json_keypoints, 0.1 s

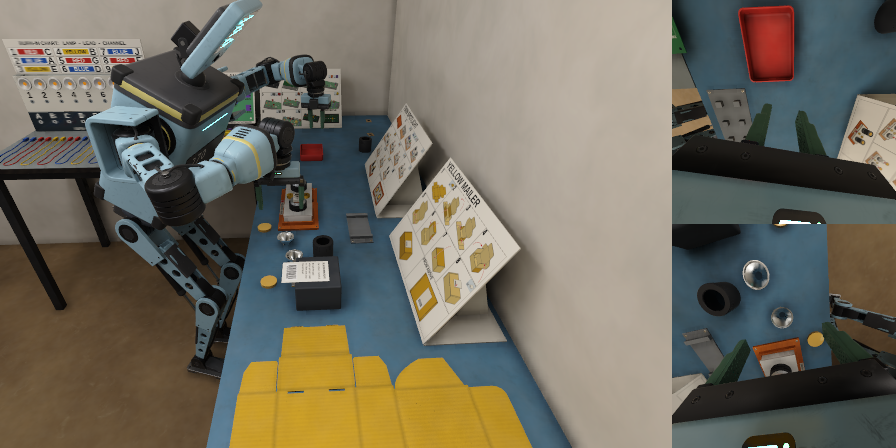R 435 -200 144, -1 -1 -100, -96 -27 1, 102. L 391 402 167, 2 0 -100, 100 0 2, 35. Base. Camera 768 -1100 700, -16 82 -55, 98 20 1
{"right": {"points": [435.7, -199.5, 264.1, 493.3, -184.2, 143.5, 376.0, -216.5, 144.7]}, "left": {"points": [389.2, 401.4, 287.1, 418.4, 401.9, 167.5, 363.6, 402.2, 166.7]}, "base": [0.0, 0.0, 0.000]}

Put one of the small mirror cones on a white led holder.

{"right": {"points": [435.6, -198.5, 255.1, 473.8, -188.5, 134.6, 395.1, -210.2, 135.5]}, "left": {"points": [389.2, 401.8, 286.9, 418.3, 402.2, 167.3, 363.5, 402.5, 166.5]}, "base": [0.0, 0.1, 0.000]}
